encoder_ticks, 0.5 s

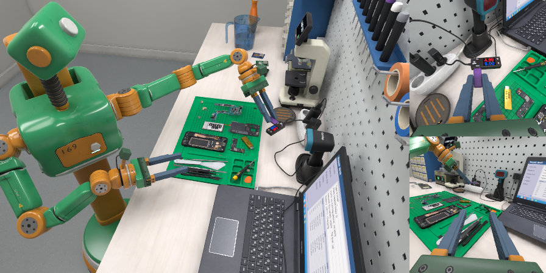R joints 49 5 -68 108 -141 31 13, 313 232 851, 18 98 -10, 98 -18 0, 46. L joints 107 101 -74 55 -81 79 -42, 318 578 862, 73 7 -68, 9 -100 -1, 16. Torso joints 585. Camera 833 9 1514, -61 36 -70, 54 84 -3
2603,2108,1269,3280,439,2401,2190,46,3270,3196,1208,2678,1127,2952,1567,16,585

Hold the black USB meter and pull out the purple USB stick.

2639,1981,1244,3096,454,2345,2157,46,3272,3220,1277,2843,1122,3016,1675,0,584
